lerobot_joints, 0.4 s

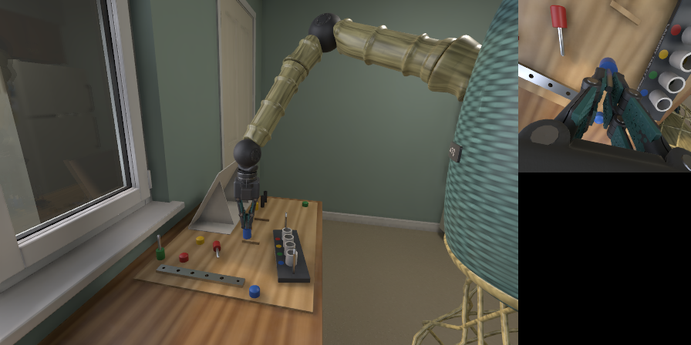R joints 115 23 30 108 -76 -38 -49, 685 -153 165, 1 0 -100, -91 -41 -1, 9. Torso joints 823. Base. Camera 332 539 563, 39 -88 -28, -91 -41 1
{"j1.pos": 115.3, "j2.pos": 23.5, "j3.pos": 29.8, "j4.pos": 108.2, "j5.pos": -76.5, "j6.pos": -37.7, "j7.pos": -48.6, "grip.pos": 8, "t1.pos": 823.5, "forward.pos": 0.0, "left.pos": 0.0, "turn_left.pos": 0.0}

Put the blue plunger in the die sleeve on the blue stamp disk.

{"j1.pos": 119.5, "j2.pos": 22.5, "j3.pos": 24.2, "j4.pos": 121.4, "j5.pos": -89.1, "j6.pos": -31.8, "j7.pos": -32.3, "grip.pos": 0, "t1.pos": 822.9, "forward.pos": 0.0, "left.pos": 0.0, "turn_left.pos": 0.0}
